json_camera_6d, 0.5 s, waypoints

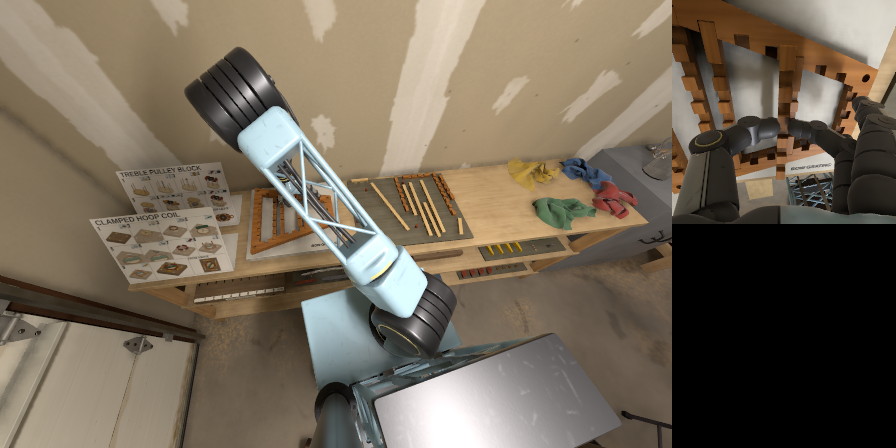R -175 -93 1046, 15 53 84, 98 -20 -5, 8, tips 0 -17 158, 30 97 176, 0 15 161, -30 95 176. Base. Head -16 57. Camera 929, 0 -54 -84
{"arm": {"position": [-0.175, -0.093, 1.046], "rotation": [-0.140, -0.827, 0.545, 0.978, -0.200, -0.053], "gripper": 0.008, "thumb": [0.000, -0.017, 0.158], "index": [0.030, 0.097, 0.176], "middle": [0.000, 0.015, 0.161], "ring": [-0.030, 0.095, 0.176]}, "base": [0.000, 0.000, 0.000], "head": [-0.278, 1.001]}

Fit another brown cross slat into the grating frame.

{"arm": {"position": [-0.187, -0.082, 1.060], "rotation": [-0.140, -0.828, 0.544, 0.979, -0.199, -0.051], "gripper": 0.000, "thumb": [0.000, -0.012, 0.156], "index": [0.030, 0.097, 0.176], "middle": [0.000, 0.006, 0.156], "ring": [-0.030, 0.095, 0.176]}, "base": [0.000, 0.000, -0.001], "head": [-0.270, 1.001]}
